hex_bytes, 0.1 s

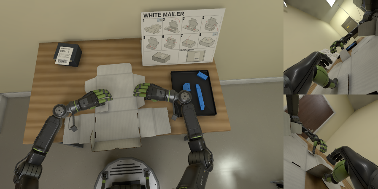R -7 870 322, -73 65 19, -66 -75 5, 55, tips 15 12 125, 21 82 126, 4 82 125, -12 83 122, -28 84 109. L -185 891 302, 66 67 34, -65 73 -18, 53, tips 16 -14 124, 21 -82 126, 4 -82 125, -13 -83 122, -27 -84 109. Base. Camera 938, 0 93 36, 100 0 0

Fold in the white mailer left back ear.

83189387E8178037F76BB8008008008008008008008008008008008008008008008008008008008008003EC80C7F57F3800800800800800800800800800800800800800800800
